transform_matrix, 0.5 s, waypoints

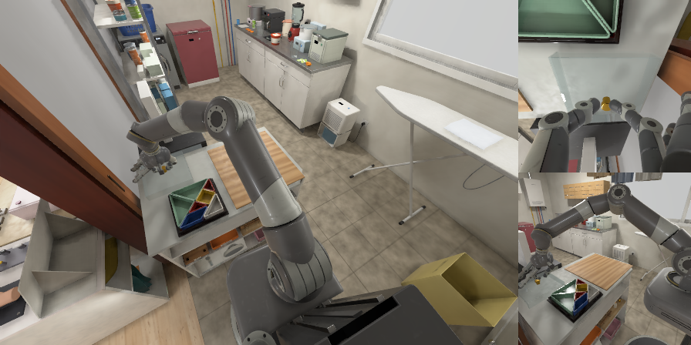R 717 341 128, 29 11 -95, -7 99 9, 15, tips 0 -20 176, 30 124 157, 0 18 178, -30 122 160. Base. Camera 10 127 814, 57 -24 -78, -39 -92 0
matrix: -0.954 -0.071 0.292 0.717 -0.040 0.993 0.111 0.341 -0.297 0.094 -0.950 0.128; gripper: 0.015; thumb: 0.000 -0.020 0.176; index: 0.030 0.124 0.157; middle: 0.000 0.018 0.178; ring: -0.030 0.122 0.160
base: 0.000 0.000 0.000

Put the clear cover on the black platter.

matrix: -0.888 -0.088 0.452 0.773 -0.015 0.987 0.161 0.358 -0.460 0.136 -0.877 0.118; middle: 0.000 0.018 0.179; ring: -0.030 0.125 0.157
